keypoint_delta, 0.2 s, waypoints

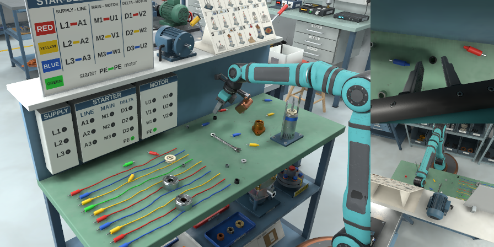R 166 756 1509, -37 91 21, 50 0 87, 35. Base. Camera 811, 1 48 87, 100 -2 0

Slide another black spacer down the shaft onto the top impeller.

R499500501499500500499500500 B500500500
